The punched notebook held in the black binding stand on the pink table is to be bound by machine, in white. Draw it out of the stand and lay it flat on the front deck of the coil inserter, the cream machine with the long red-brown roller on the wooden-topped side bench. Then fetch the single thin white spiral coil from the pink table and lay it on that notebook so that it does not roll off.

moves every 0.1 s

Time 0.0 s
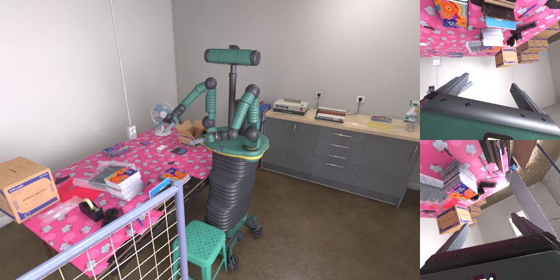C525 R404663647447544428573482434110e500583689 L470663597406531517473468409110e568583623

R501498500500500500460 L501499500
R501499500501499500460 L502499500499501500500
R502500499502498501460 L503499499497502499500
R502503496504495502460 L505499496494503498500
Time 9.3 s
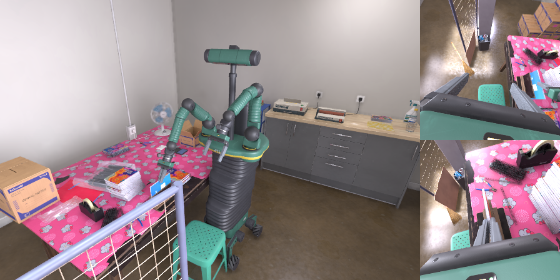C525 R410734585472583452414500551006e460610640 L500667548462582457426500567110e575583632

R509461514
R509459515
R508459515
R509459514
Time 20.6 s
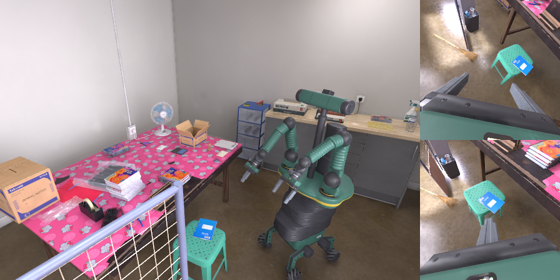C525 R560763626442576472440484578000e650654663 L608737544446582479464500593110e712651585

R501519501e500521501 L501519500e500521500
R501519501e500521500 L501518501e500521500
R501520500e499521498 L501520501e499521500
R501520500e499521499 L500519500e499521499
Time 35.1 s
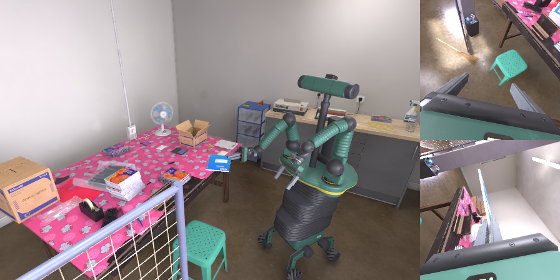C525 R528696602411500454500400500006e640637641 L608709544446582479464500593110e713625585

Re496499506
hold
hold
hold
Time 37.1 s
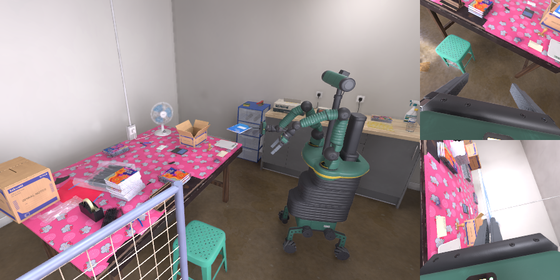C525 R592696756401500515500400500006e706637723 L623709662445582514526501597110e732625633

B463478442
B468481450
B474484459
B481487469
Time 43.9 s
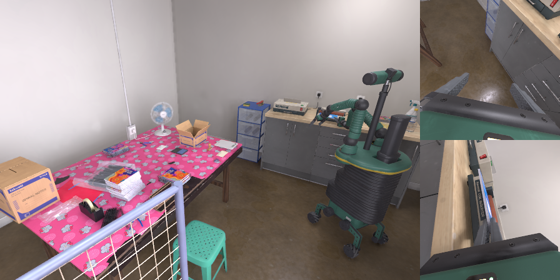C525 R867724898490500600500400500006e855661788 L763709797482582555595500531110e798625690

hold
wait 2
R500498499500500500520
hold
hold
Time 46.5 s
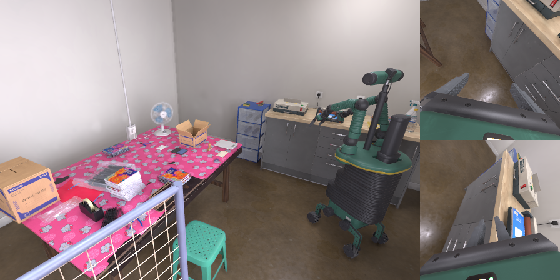C525 R834714855471562573496423564026e878627745 L763709797482582555595500531110e798625690

R499475450489492490500
R504476452491494489500
R508479457493496489500
R509483466494496491500
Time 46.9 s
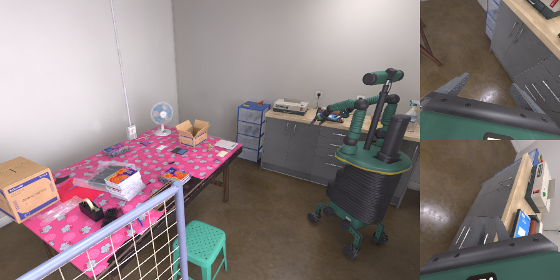C525 R836705835475575562479434572026e890625731 L763709797482582555595500531110e798625690

R507488477496497493500
R504493487497499496500
hold
R500498498
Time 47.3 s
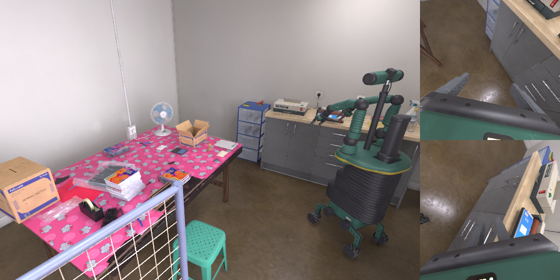C525 R838702829479579558473439574026e894625727 L763709797482582555595500531110e798625690

hold
hold
hold
hold
R500500500
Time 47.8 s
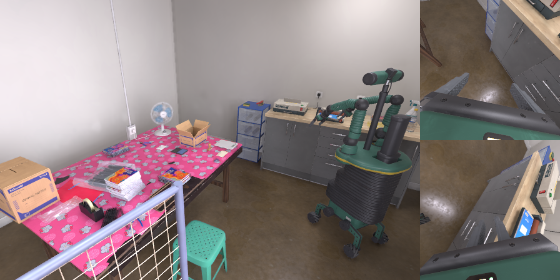C525 R838702829479579558473439574026e894625727 L763709797482582555595500531110e798625690

hold
hold
hold
B501500501
B506501503
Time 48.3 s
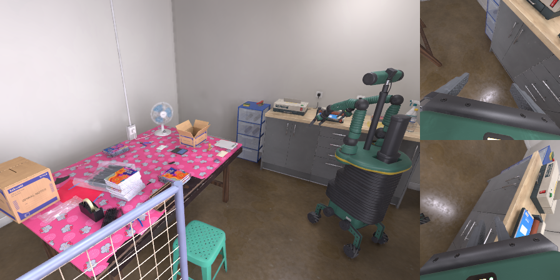C525 R837702829479579558473439574026e894625728 L763709797482582555595500531110e798625690

B512501505
B519502509
B526503512
B532504515
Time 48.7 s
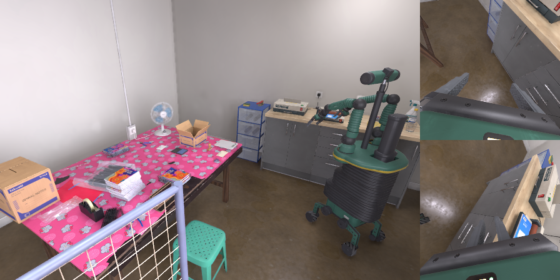C525 R831702835477579557471439573026e889625736 L757709801481582554594500533110e794625696

B538505518
B544506521
B549507524
B553507526
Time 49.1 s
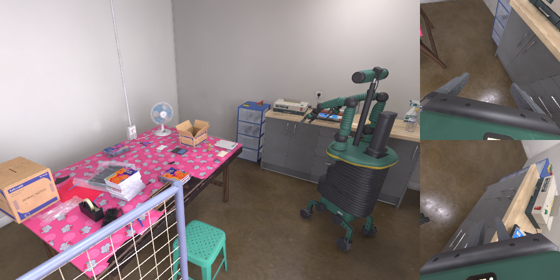C525 R812702851474579555467439572026e877625755 L741709812477582553592500539110e785625709

B557508527
B561508529
B565509531
B567510532
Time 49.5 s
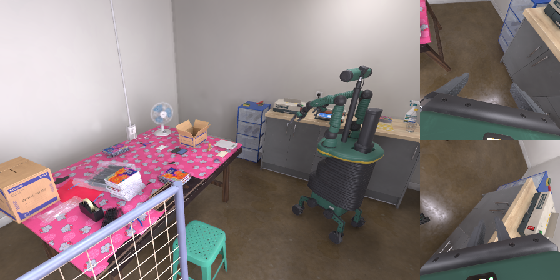C525 R784702870469579553460439568026e858625781 L717709825473582551588500547110e770625726

B569510533
B570510534
B571510534
B570510534
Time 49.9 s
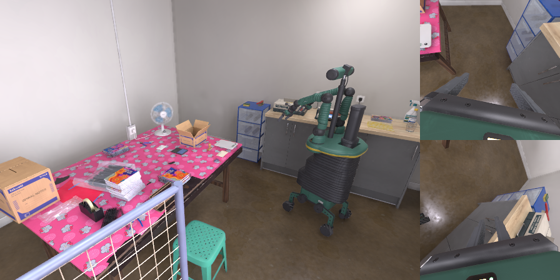C525 R750702889464579549453439564026e832625808 L688709838468582547583500556110e751625745

B570510533
B568510533
B566510532
B564509530
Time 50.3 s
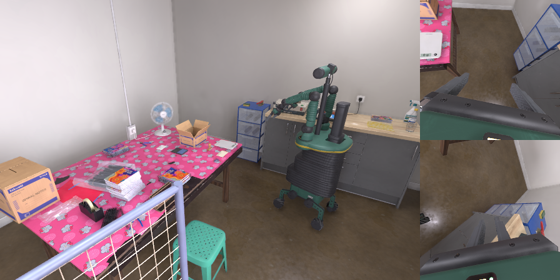C525 R715702905459579545447439559026e805625832 L658709847463582544577500564110e730625761

B561508529
B556507527
B552507525
B547507523
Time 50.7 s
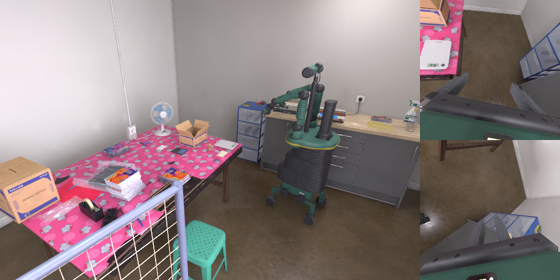C525 R684702915455579542442439554026e781625849 L633709852460582541571500570110e712625772

B542506520
B536504518
B531504515
B524503511
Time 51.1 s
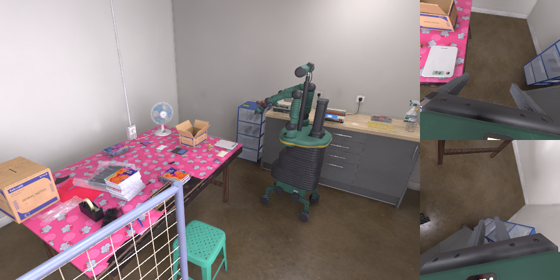C525 R664702919453579539439439551026e764625860 L616709854457582538567500574110e700625779

B517502508
B511501505
hold
B506499501
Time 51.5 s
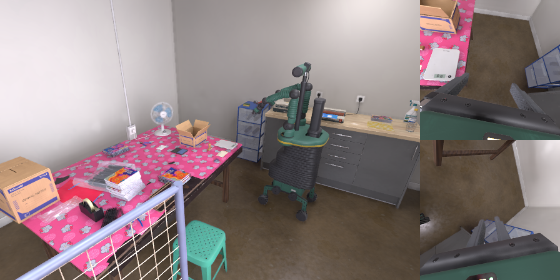C525 R657702921452579538438439550026e759625863 L610709855457582538566500575110e696625781

B513496503
B524493504
B534491505
B543489507
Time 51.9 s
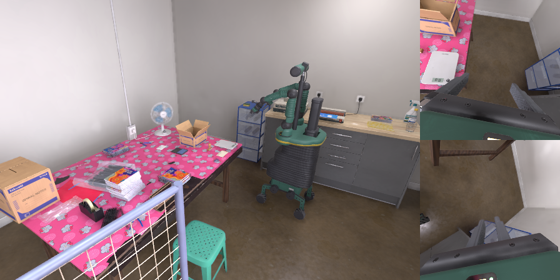C525 R651701927452579538438438549026e751625871 L604709860456582537565500576110e690625789

B549487508
B555486509
B560485509
B563484510
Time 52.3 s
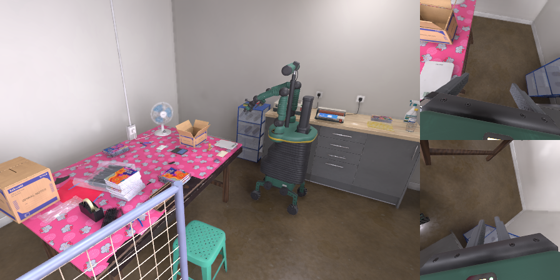C525 R632702944451579537437439547026e734625891 L587709876455582536563500578110e675625807

B564483510
B564483510
B562484510
B559485509
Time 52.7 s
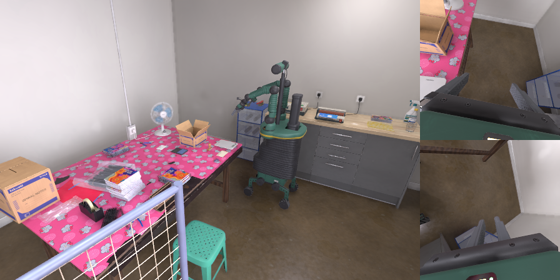C525 R609702964450579535435439545026e713625913 L566709895454582534560500580110e656625827

B554486508
B547488508
B539490507
B530492505
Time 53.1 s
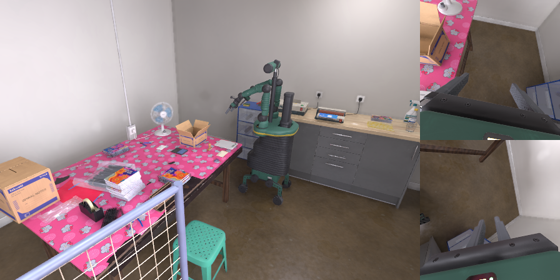C525 R591702978449579534434439544026e697625930 L550709908453582533558500581110e642625842

B521495503
B511497502
B504499500
B504500500
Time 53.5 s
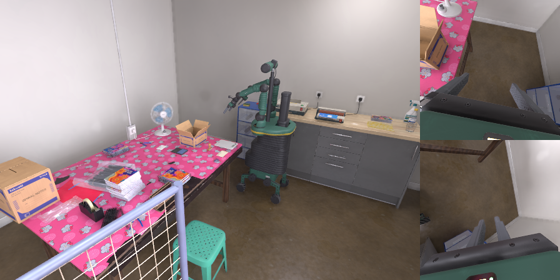C525 R586702982449579533434439543026e693625934 L546709912453582533558500582110e638625847

B508500500
B513499499
B517499499
B522499499
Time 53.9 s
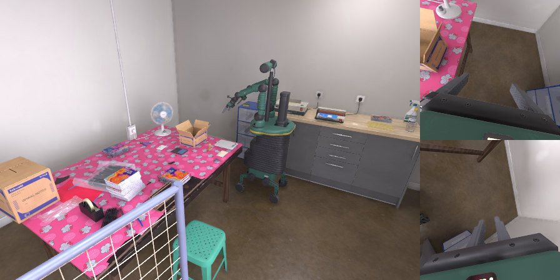C525 R582702985449579534434439543026e688625937 L542709914453582533558500582110e634625850

B527499499
B531498499
B534498498
B538498498
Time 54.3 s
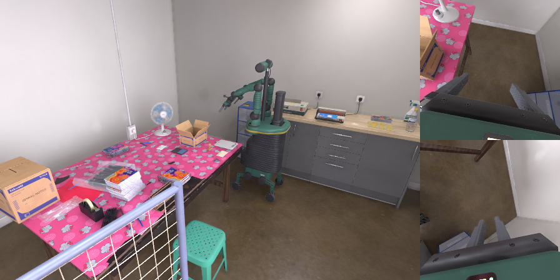C525 R572702992449579534434439544026e677625945 L531709922453582533558500581110e622625857

B542498498
B546497498
B550497498
B553497498
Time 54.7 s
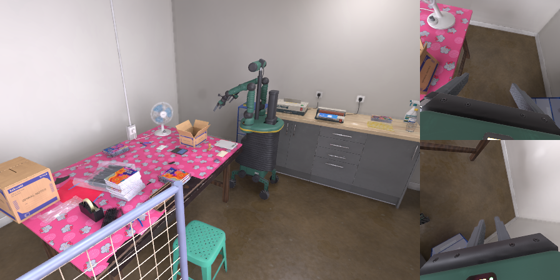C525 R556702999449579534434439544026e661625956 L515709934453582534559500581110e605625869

B556497498
B558497497
B561497497
B564497497
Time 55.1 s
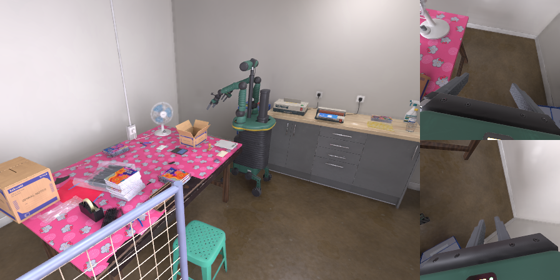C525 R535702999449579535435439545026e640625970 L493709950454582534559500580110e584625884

B566497497
B567496497
B569496497
B571496497
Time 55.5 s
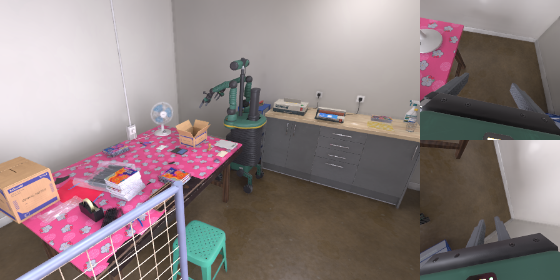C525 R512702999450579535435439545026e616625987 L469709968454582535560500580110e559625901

B572496497
B573496497
B574496497
B574496497
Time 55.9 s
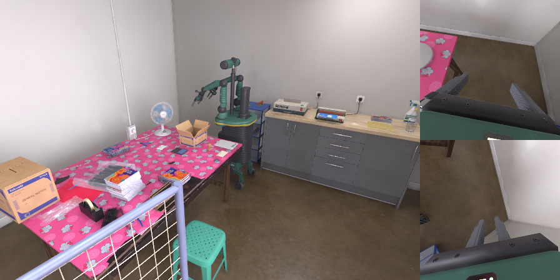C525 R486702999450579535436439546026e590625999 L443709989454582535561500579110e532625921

B574496497
B574496497
B573496497
B572496497
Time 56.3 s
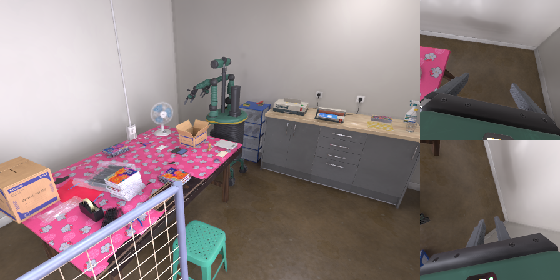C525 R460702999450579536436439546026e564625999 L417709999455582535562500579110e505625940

B571496496
B570497496
B569497497
B567496498
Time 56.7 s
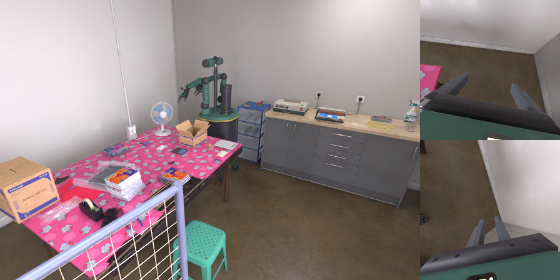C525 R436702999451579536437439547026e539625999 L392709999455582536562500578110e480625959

B564496497
B562497497
B560497497
B557497498
